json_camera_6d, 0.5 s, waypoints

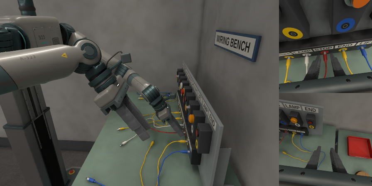R 15 108 485, 60 76 25, -11 39 -92, 34. L 211 197 876, 61 75 25, -11 39 -92, 34. Base. Camera 607, -3 -92 -38
{"right": {"position": [0.015, 0.108, 0.485], "rotation": [0.796, -0.517, -0.315, -0.111, 0.387, -0.915], "gripper": 0.034}, "left": {"position": [0.211, 0.197, 0.876], "rotation": [0.785, -0.532, -0.317, -0.106, 0.388, -0.915], "gripper": 0.034}, "base": [0.000, 0.000, 0.000]}

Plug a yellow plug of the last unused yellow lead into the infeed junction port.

{"right": {"position": [0.015, 0.108, 0.486], "rotation": [0.796, -0.517, -0.314, -0.111, 0.386, -0.916], "gripper": 0.034}, "left": {"position": [0.155, 0.121, 0.952], "rotation": [0.640, -0.355, -0.681, -0.600, 0.324, -0.732], "gripper": 0.034}, "base": [0.000, 0.000, 0.000]}
